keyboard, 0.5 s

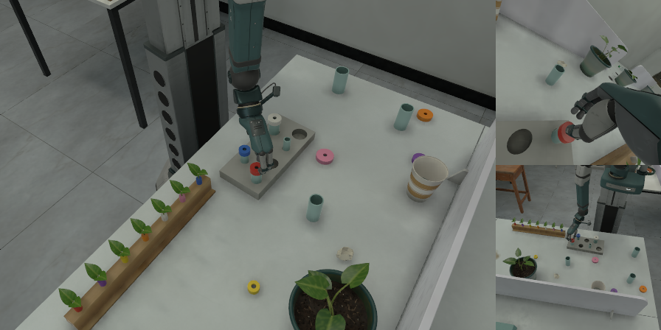R 36 828 711, 0 100 0, 27 0 -96, 21, tips 15 29 125, 24 65 125, 7 65 125. Base. Camera 938, 0 76 65, 100 0 0

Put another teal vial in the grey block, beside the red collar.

> d85 r1 s60 q7 z27 thumb 0 -5 0 index 0 5 0 middle 0 5 0
